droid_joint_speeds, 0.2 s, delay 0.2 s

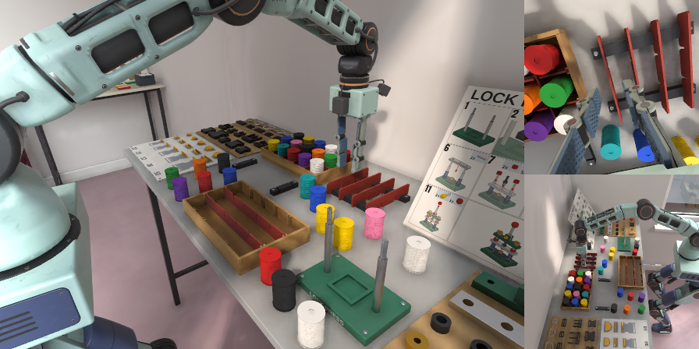R joints -3 61 18 52 -17 69 11, 685 117 854, 0 -1 -100, 12 -99 1, 34. Torso joints 312. Base. Camera 168 -449 1184, 39 81 -43, 89 -46 -5

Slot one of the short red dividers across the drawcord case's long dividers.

[-0.01, 0.11, -0.03, 0.03, -0.01, -0.14, 0.01, 0.86, 0.000, 0.000, 0.000, 0.00]
